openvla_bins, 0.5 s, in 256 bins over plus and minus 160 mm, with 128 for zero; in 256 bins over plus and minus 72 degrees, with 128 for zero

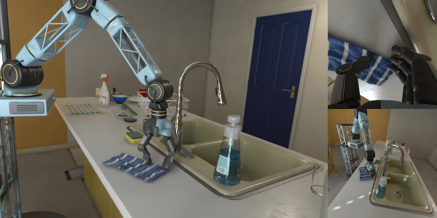R -26 202 937, -4 98 20, 99 7 -13, 45, tips 0 -35 176, 30 33 178, 0 33 178, -30 33 178. Camera 1332, 5 -98 -21

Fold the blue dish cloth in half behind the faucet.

125 97 124 128 131 129 101 128 120 128 128 136 128 128 136 128 128 136 128
